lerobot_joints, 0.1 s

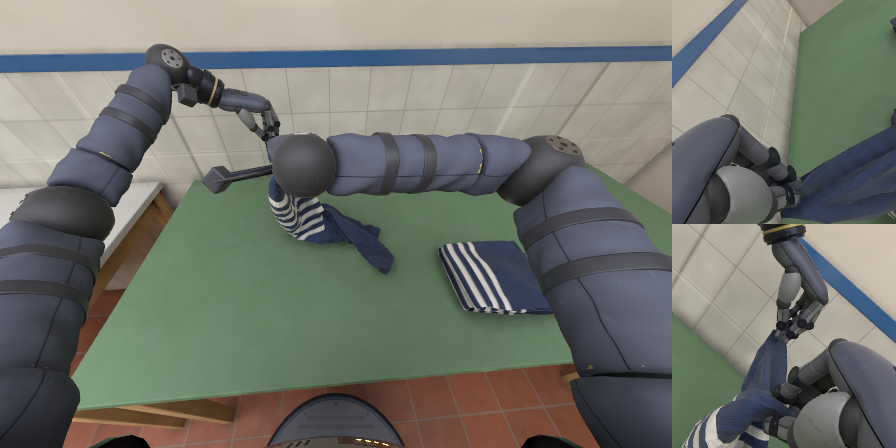R joints 97 11 -83 111 -143 86 -98, 524 105 256, 42 13 -90, 85 28 44, 0, tips 17 40 125, 23 56 127, 3 53 126, -12 47 122, -27 49 109. L joints 85 32 -53 57 103 -79 -45, 679 167 264, 11 -23 -97, -36 90 -26, 0, tips 15 -45 125, 22 -52 126, 4 -53 127, -12 -47 122, -27 -49 109. Torso joints 612. Head 0 46. Camera 131 0 525, 70 0 -72, 0 -100 0
{"right_j1.pos": 96.9, "right_j2.pos": 11.4, "right_j3.pos": -83.0, "right_j4.pos": 110.9, "right_j5.pos": -142.9, "right_j6.pos": 85.7, "right_j7.pos": -98.5, "right_grip.pos": 0, "right_thumb_x.pos": 17.2, "right_thumb_y.pos": 40.0, "right_thumb_z.pos": 125.2, "right_index_x.pos": 23.4, "right_index_y.pos": 55.9, "right_index_z.pos": 126.7, "right_middle_x.pos": 3.3, "right_middle_y.pos": 53.3, "right_middle_z.pos": 125.7, "right_ring_x.pos": -12.5, "right_ring_y.pos": 47.2, "right_ring_z.pos": 122.2, "right_little_x.pos": -27.2, "right_little_y.pos": 48.9, "right_little_z.pos": 109.3, "left_j1.pos": 85.0, "left_j2.pos": 31.5, "left_j3.pos": -52.9, "left_j4.pos": 57.0, "left_j5.pos": 103.0, "left_j6.pos": -78.5, "left_j7.pos": -45.0, "left_grip.pos": 0, "left_thumb_x.pos": 14.7, "left_thumb_y.pos": -44.7, "left_thumb_z.pos": 124.8, "left_index_x.pos": 22.4, "left_index_y.pos": -51.7, "left_index_z.pos": 126.1, "left_middle_x.pos": 3.8, "left_middle_y.pos": -52.6, "left_middle_z.pos": 126.6, "left_ring_x.pos": -12.4, "left_ring_y.pos": -47.3, "left_ring_z.pos": 121.9, "left_little_x.pos": -27.1, "left_little_y.pos": -48.5, "left_little_z.pos": 108.8, "t1.pos": 611.9, "pan.pos": 0.0, "tilt.pos": 45.9}

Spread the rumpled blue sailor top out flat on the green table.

{"right_j1.pos": 100.4, "right_j2.pos": 12.5, "right_j3.pos": -81.0, "right_j4.pos": 111.3, "right_j5.pos": -141.7, "right_j6.pos": 87.4, "right_j7.pos": -99.2, "right_grip.pos": 0, "right_thumb_x.pos": 19.1, "right_thumb_y.pos": 74.9, "right_thumb_z.pos": 107.3, "right_index_x.pos": 19.5, "right_index_y.pos": 34.4, "right_index_z.pos": 117.4, "right_middle_x.pos": 4.6, "right_middle_y.pos": 42.7, "right_middle_z.pos": 120.3, "right_ring_x.pos": -12.4, "right_ring_y.pos": 47.0, "right_ring_z.pos": 122.1, "right_little_x.pos": -27.1, "right_little_y.pos": 48.9, "right_little_z.pos": 109.3, "left_j1.pos": 86.6, "left_j2.pos": 32.5, "left_j3.pos": -50.9, "left_j4.pos": 59.1, "left_j5.pos": 102.7, "left_j6.pos": -77.0, "left_j7.pos": -40.5, "left_grip.pos": 0, "left_thumb_x.pos": 19.2, "left_thumb_y.pos": -78.3, "left_thumb_z.pos": 107.8, "left_index_x.pos": 18.7, "left_index_y.pos": -32.1, "left_index_z.pos": 117.2, "left_middle_x.pos": 4.9, "left_middle_y.pos": -40.5, "left_middle_z.pos": 120.4, "left_ring_x.pos": -12.4, "left_ring_y.pos": -47.3, "left_ring_z.pos": 121.9, "left_little_x.pos": -27.0, "left_little_y.pos": -48.4, "left_little_z.pos": 108.7, "t1.pos": 611.7, "pan.pos": 0.0, "tilt.pos": 45.8}
